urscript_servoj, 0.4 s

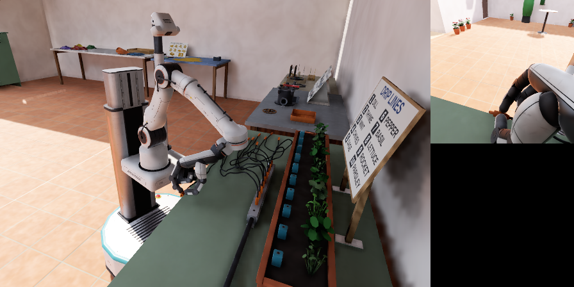R joints -1 19 101 -76 116 141, 509 -182 841, 14 -50 -85, -93 -36 6, 0, tips 25 52 154, 26 79 157, 9 64 89, -15 61 80, -31 59 72. Torso joints 306. Base. Camera 1108 -687 1420, -60 68 -43, 74 67 3
servoj([-0.0224, 0.3388, 1.7562, -1.3291, 2.0202, 2.4546])
rq_move(255)
set_thumb([0.025, 0.052, 0.154])
set_index([0.026, 0.079, 0.157])
set_middle([0.009, 0.064, 0.089])
set_ring([-0.015, 0.061, 0.080])
set_little([-0.031, 0.059, 0.072])
set_torso([0.306])
set_base([0.000, 0.000, 0.0000])

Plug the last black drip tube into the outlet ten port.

servoj([-0.0224, 0.3743, 1.7873, -1.2872, 1.9433, 2.5354])
set_thumb([0.026, 0.057, 0.152])
set_index([0.027, 0.075, 0.155])
set_ring([-0.015, 0.061, 0.079])
set_little([-0.030, 0.059, 0.073])
